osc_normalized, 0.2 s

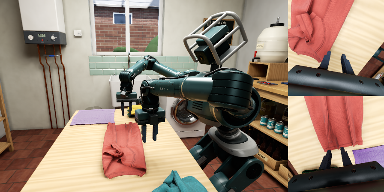R 460 -127 884, 0 0 -100, 100 2 0, 29. L 381 178 888, 1 0 -100, -98 -19 -1, 33. Base. Camera 491 795 1230, -13 -96 -26, -99 14 1

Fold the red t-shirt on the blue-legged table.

[0.000, 0.000, 0.000, 0.000, 0.000, 0.000, 0.47, 0.078, 0.011, -0.004, 0.000, 0.000, -0.042, 0.40, 0.000, 0.000, 0.000]
